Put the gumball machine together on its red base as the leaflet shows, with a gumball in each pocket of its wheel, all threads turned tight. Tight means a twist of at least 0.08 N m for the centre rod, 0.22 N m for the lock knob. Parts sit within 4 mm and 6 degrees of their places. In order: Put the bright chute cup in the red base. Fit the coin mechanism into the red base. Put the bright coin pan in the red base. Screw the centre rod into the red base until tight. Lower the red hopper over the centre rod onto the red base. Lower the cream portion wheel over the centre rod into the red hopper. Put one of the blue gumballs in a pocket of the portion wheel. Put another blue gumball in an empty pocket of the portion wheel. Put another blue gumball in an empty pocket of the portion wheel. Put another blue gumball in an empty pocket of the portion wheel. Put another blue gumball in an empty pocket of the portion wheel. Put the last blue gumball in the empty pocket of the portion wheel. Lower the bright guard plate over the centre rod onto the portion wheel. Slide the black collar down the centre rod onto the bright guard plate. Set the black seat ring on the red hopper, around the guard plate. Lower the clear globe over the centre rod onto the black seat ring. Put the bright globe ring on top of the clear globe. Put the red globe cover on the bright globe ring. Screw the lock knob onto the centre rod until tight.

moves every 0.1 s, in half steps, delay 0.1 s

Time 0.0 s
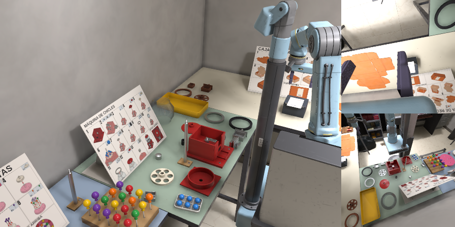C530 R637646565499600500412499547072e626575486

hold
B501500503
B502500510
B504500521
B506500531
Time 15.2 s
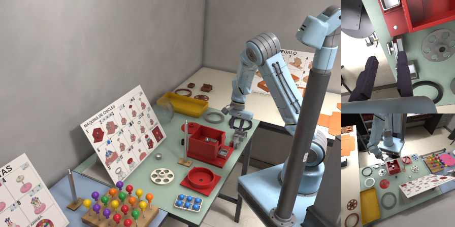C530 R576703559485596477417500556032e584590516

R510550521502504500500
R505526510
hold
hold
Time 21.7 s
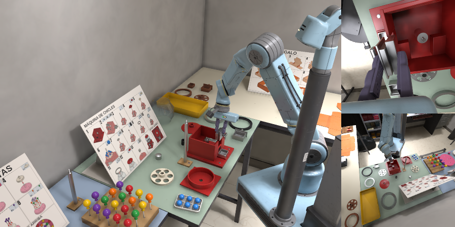C530 R556695543487596477412500548022e583587503

R500494500
hold
hold
R498506500506500495500
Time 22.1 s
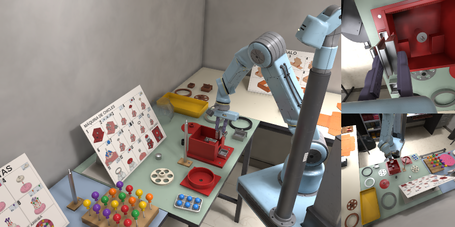C530 R556694543487596477412500548022e584586502

R496512500513498493500
R496512498515498493500
R498508498513500493500
R498506500
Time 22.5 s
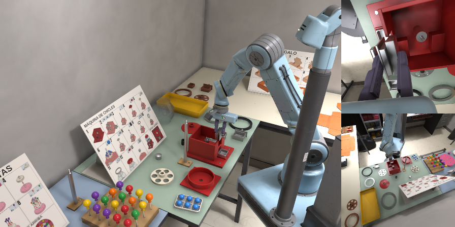C530 R555696543492599485412500547022e582587499

R498506498502500498500
R500504498500500500500
R500502496496500502500
R500504500490500505500
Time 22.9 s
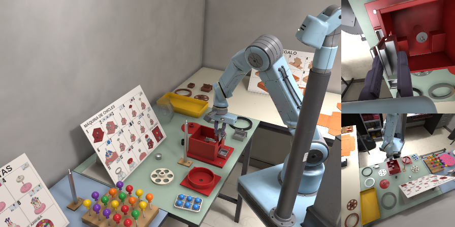C530 R555697542493599487412500547022e581587498

R500506504489500507500
R502508504489500507500
R502506504490500505500
R500504504494500503500
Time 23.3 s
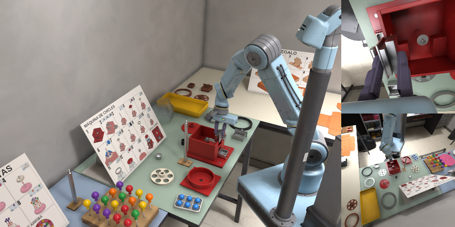C530 R555699543488597479412500547022e581588503

hold
hold
R500512500
R502524500
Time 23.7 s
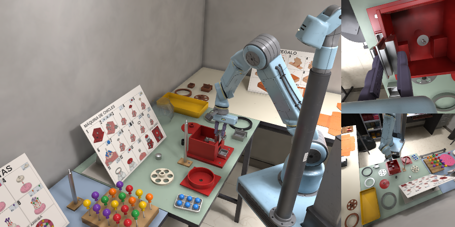C530 R555699543488597477412500547022e580589504

R500532500
R500534500
R500528500
R500520500
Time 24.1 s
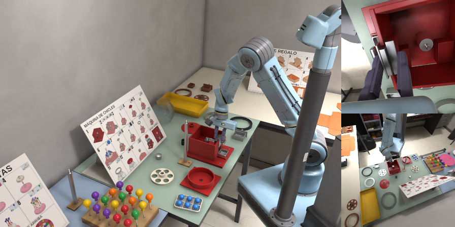C530 R556706543488597477412500547022e577592507

R500510500
hold
hold
R500502500500500500510
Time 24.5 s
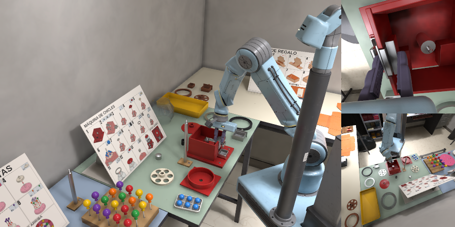C530 R556708543488597477412500547022e575593509

hold
hold
hold
hold
R496500500
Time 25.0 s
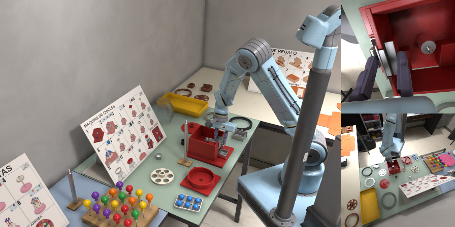C530 R556708543488597477412500547032e575593509

R496500502
hold
hold
hold
R502482504
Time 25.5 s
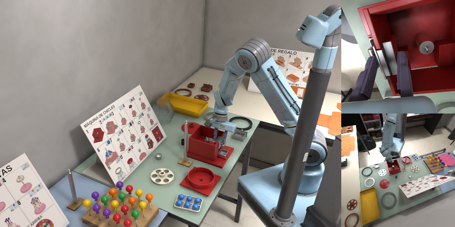C530 R555708543488597477412500547032e575593509

R507464511498500500487
R525456532494500505500e529484510
R543458554489500507500
R563466573485500507500
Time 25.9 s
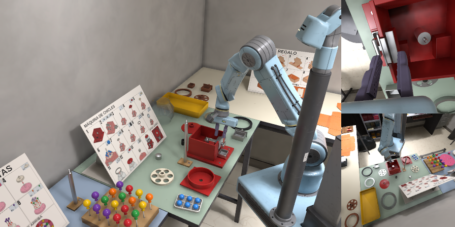C530 R557702546487596475412500547020e579591509

R573478582483500510500
R576492586481500510500
R576504588481500510500
R574528584481500512500
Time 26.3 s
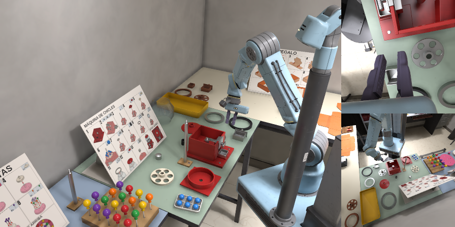C530 R573697564480591464412500547019e587592526

R569550576481500512500e520568611
R558566565483500510500
R547570552485498507500
R536558539487500507500
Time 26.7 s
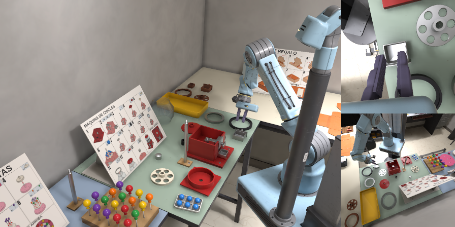C530 R587706581473583451412499547019e592606549

R522542524492500505500
R511522511496500502500
R502508504
hold
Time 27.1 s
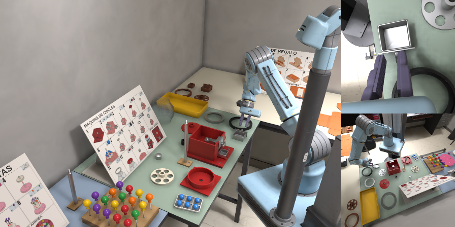C530 R593716587470578445411499546019e596617561

hold
R500514500
R500528500500502500500
R500536500
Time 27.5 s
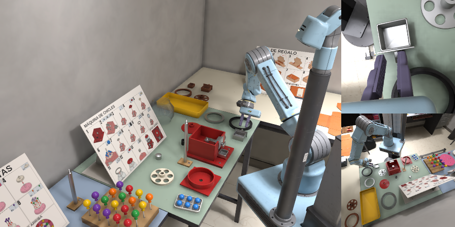C530 R593717587470578445412499547019e596618562

R500532500502502500500
R502524498
R502516498
hold
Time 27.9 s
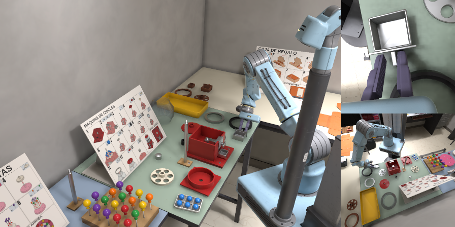C530 R593724587469578446412499548019e595622564

hold
R500500498500500500481
hold
R500500500
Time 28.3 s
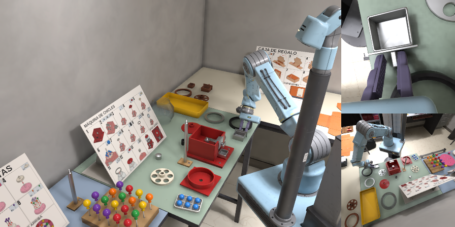C530 R593725587469578446412499548018e595622565

hold
hold
hold
hold
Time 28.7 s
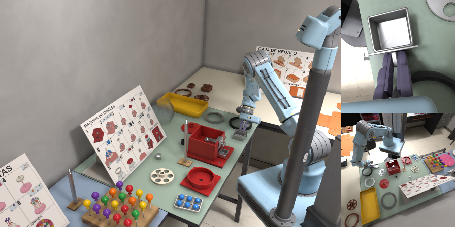C530 R593725587469578446412499548007e595622565

hold
R500488500
R500476500
R500470500
R500472500
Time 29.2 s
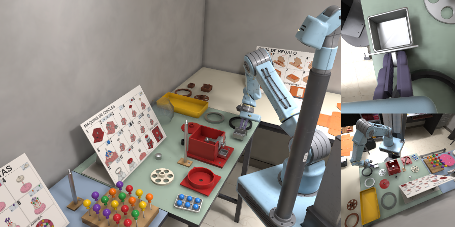C530 R593721587470578446412499548007e595621564

R500484500
R500494500
hold
hold
R482494496494500503500
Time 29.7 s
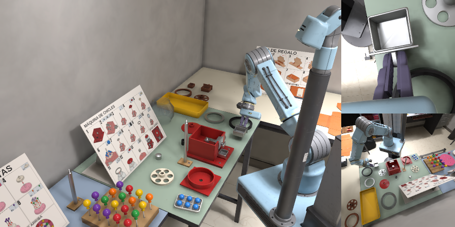C530 R593718587470578446412499548007e596618562

R457488490490500505500
R428482484485500507500e475506494
R410476480481500512500e471510494
R400476479477500512500
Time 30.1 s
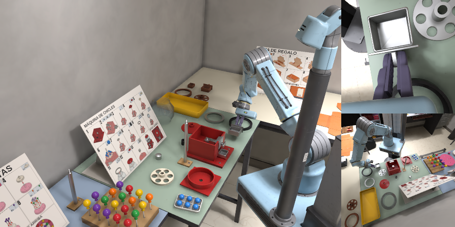C530 R585716585467573441412499548007e593619561

R404476478477502512500
R422480483483502510500
R447486489489500507500
R473492494494500505500
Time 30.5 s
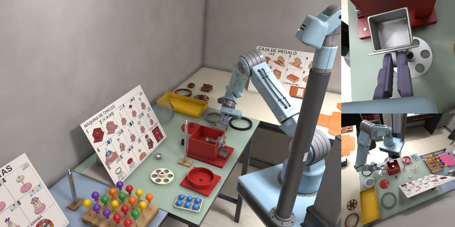C530 R564711580461561431413500548007e588621560

hold
hold
hold
R500510498517500490500
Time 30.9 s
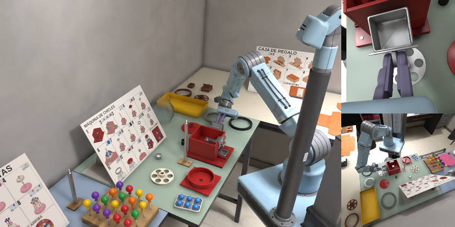C530 R561710580460558429412499548007e588622560

R500522496534500481500
R497526494538500479500
R500532498533500483500
R500532498521500488500
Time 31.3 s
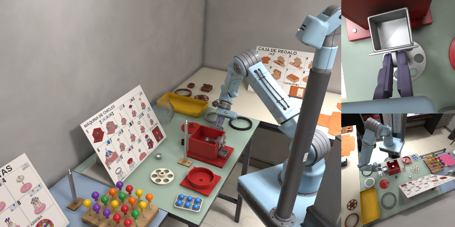C530 R561714579467575442413499549007e581617552

R497530494511500493500
R495520490
R493508487500500500500
R493504485494500503500
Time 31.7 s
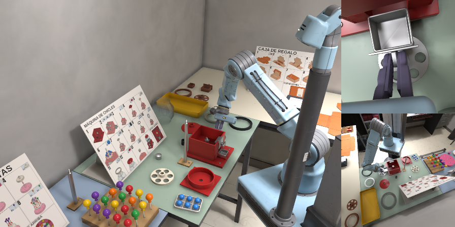C530 R560720578472582451412499548007e576618549

R490504483492500505500
R488504477494500505500
R483502469494500503500
R481502466e482498479
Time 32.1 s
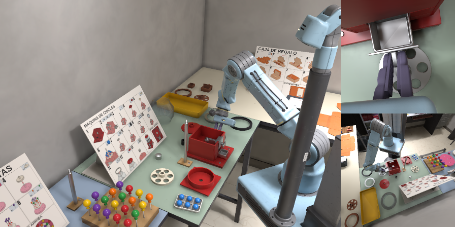C530 R558721574470580448413499549007e575618549

R481500468e482496477
R486500475
R493502485
hold
